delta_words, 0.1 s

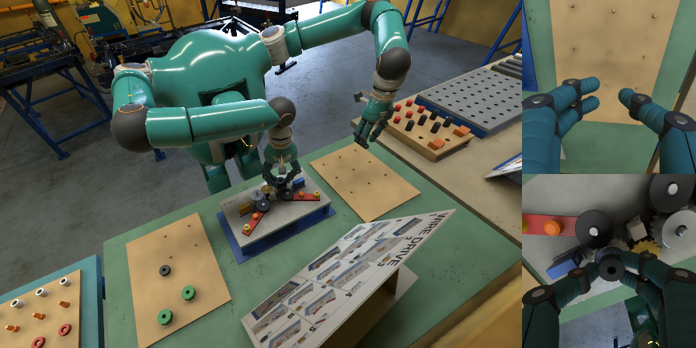R 21 544 468, 0 100 0, -100 0 -5, 18, tips 0 -17 145, 12 19 146, -12 18 146. L 296 499 573, 1 100 0, 86 -1 50, 19, tips 0 19 145, 12 -18 147, -12 -18 147. Base. Camera 650, -5 74 67, 100 7 0

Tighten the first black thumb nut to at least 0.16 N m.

R right 0 cw 7 close 16t500526486i500478491m500478491 L right 0 close 1t500499500i500501500m500500500
